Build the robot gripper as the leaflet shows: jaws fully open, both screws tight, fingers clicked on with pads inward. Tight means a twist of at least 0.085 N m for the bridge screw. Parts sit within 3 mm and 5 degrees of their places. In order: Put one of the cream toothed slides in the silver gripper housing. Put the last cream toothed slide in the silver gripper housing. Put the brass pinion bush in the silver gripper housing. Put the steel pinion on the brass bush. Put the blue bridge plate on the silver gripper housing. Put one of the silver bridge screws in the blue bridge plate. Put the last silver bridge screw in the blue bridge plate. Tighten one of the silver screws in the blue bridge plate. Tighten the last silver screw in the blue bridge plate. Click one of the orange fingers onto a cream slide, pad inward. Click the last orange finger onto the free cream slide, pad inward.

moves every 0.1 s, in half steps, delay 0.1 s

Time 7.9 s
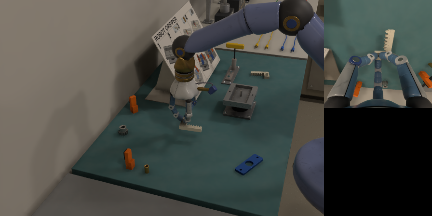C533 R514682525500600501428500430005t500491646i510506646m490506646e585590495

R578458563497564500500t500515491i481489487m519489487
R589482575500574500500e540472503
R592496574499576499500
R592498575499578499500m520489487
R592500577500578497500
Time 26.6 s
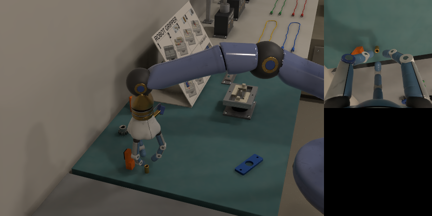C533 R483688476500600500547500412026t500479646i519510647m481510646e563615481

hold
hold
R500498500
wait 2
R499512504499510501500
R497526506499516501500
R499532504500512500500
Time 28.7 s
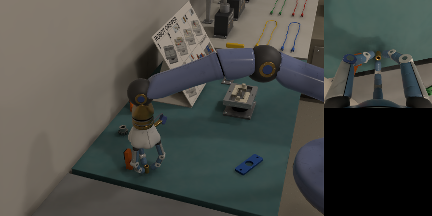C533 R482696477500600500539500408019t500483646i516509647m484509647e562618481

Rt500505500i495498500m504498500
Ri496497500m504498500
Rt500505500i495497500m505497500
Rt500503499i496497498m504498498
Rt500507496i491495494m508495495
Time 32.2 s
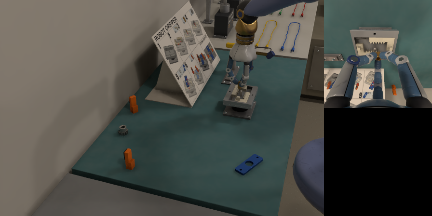C533 R564674560497600499422497438008t500489646i511506646m489506646e611577503

hold
hold
hold
R500502500501500499500
R501506499
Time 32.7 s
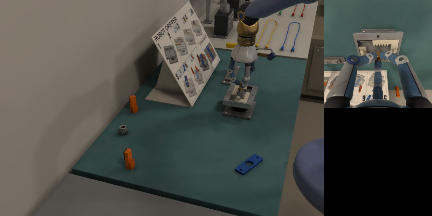C533 R565675561498600500421498438008t500489646i511506646m489506646e611577503

R501508499500500497500
R500508500
R500508500500500500500
R500508500
R500508500
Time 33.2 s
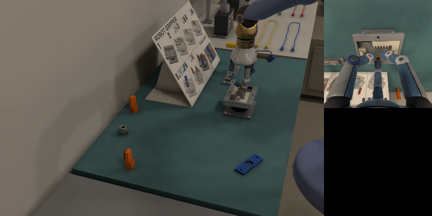C533 R565678561499600501421499438008t500489646i511506646m489506646e610578503

R500510500
R500512500
R500512500
R500510500
R500510500
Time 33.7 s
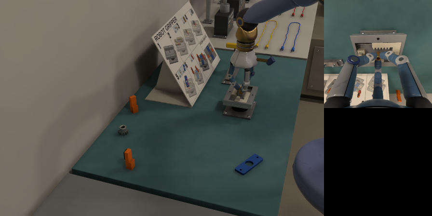C533 R565681561499600500421499438008t500489646i511506646m489506646e609579504

R500510500
R500510500
R500508500
R500506500
hold
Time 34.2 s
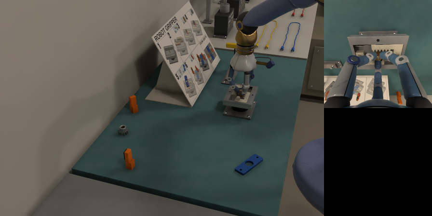C533 R565683561499600501421499438008t500489646i511506646m489506646e608579505

R500500500
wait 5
Rt500509496i487494493m511494494
Rt500504498i494497497m505497497
R500500500t500499500i501500500m500501500
Ri501501500m499501500
Rt500498500i501501500m499501500
Rt500498500i502501500m498501500
Rt500496500i503502500m497502500
Rt500493500i505503500m493504500
Rm492504500
Rm493504500
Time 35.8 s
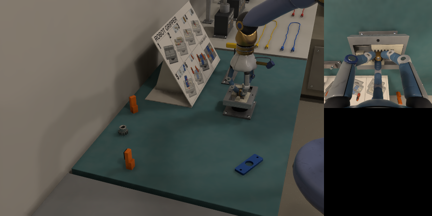C533 R565683561499600501421499438021t500482646i516509646m484509646e608579505

Rm497502501
R500498500m500500501
Rm502499501
R500488500
R501474501
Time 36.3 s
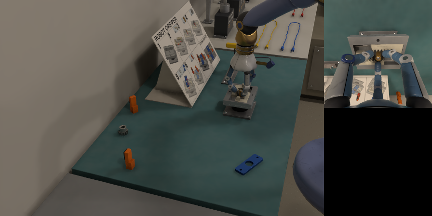C533 R565683561499600500421499438026t500479646i518511647m480511647e608579505

R501458501
R500450500499500499500
R499462499
R500484500
hold
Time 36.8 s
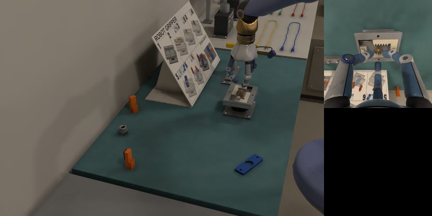C533 R565673561499600500421499438026t500479646i518511647m481511647e611577502

hold
hold
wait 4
B500500502
B502497514
R500500500 B505494531
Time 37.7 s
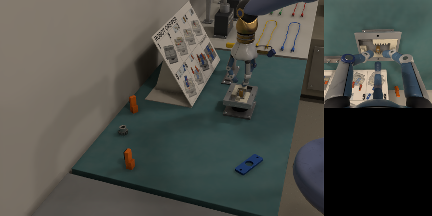C533 R564673560499600500422499437026t500479646i518511647m481511647e611577502

B507492546
B508491553
B507491552
B506492543
B504495527
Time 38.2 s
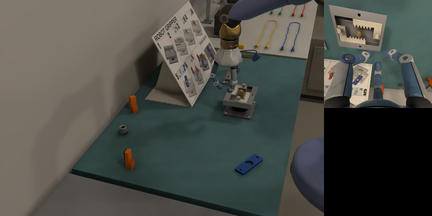C533 R548673549499600500435500424026t500479646i518511647m481511647e604577500

hold
hold
hold
hold
hold
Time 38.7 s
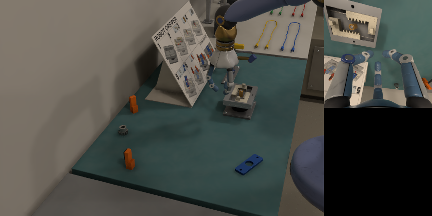C533 R546673547499600500436500423026t500479646i518511647m481511647e604577500

R473498491501512504500t500497500i502501500m499501500
R441498483502524506500t500495500i505502500m496502500
R413498473501534509500
R395498468502544513500t500497500i503502500
R387496466501548516500
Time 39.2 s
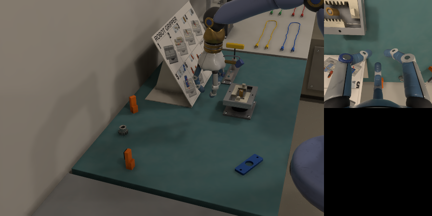C533 R529672542493600502419496442035t500475646i522512647m478512647e596581499

R381496463499548517500
R379496464498550516500
R377498465497550517500
R376498464496550519500
R378498463494550520500
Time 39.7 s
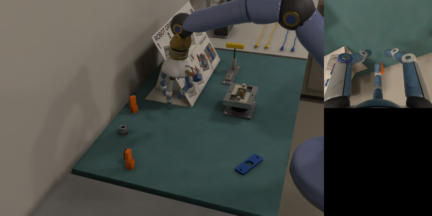C533 R496671533481598505403482485036t500474646i522513647m477513647e579592496

R379504464493548519500
R381518468493544519500
R398544478494534516500
R421564489496522512500
R450566499498510508500
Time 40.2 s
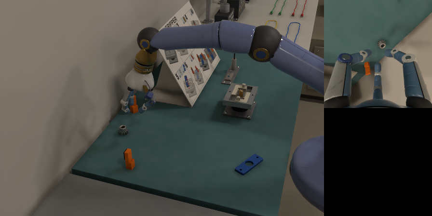C533 R467680526472596508407471521036t500474646i522513647m477513647e562615495

R472554501
R489530502
hold
R499500503
hold
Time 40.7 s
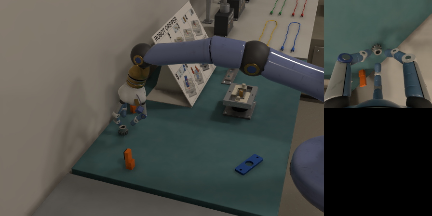C533 R464687526470595508407469522036t500474646i522513647m477513647e559621496

hold
R496512505500502500500
R491524508500504500500
R488530508
R491530504
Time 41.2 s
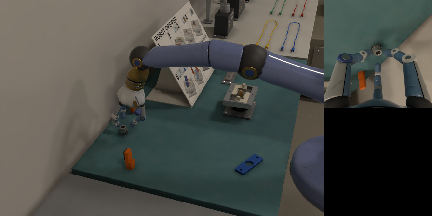C533 R462691527470595508408469523036t500474646i522513647m477513647e558626497

R492524503
R494516502
hold
hold
hold
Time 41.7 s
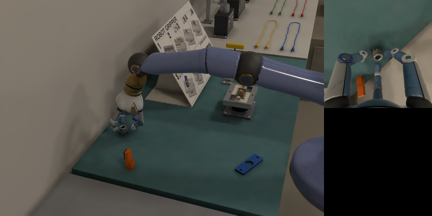C533 R461695528470595508408469523036t500474646i522513647m477513647e557630498

R500500500
Rt500502500i497498500m503499500
Rt500504500i495497500m505497500
Rt500504500
Rt500504501i495497500m505497500
Rt500504501i495497500m505497500
Rt500505500i495497500m505497500
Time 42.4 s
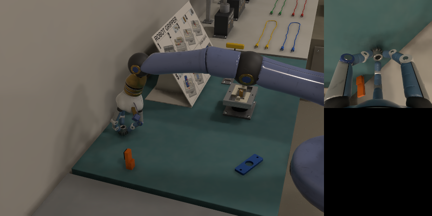C533 R461695528470595508408469523024t500479647i517510647m483510647e557630498

Rt500506500i499499500m503499500
Rt500502499i497498499m503498499
Rt500507497i491495495m509495495
Rt500511494i484491491m515491491
Rt500514493i481489489m518489489
Ri482490490
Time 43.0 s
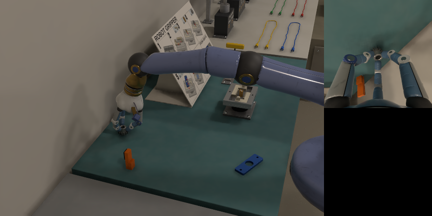C533 R461695528470595508408469523019t500482647i515509647m485509647e557630498

Ri484490491m516490491
Rt500510495i488492493m512492493
Rt500511494i487492492m513492492
R500502500
R504486499
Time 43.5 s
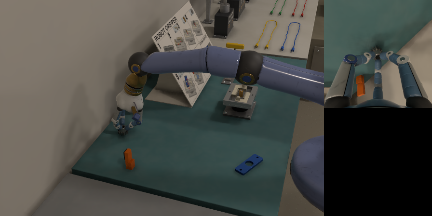C533 R461695528470595508408469523012t500484646i511507645m489507645e557630498

R511466498
R518436495
R527414497
R554410506499492498500
R581422519499484498500e560388490
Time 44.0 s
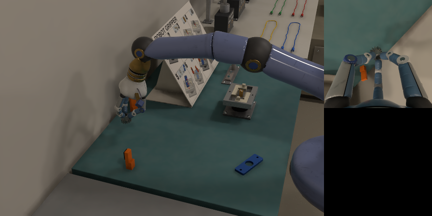C533 R468678527470595507407469521012t500485645i511508645m489508645e563613496

R605450532501478497500
R616478539499472496500
R619494544498470494500
R622498547499470496500
R622500544499468496500
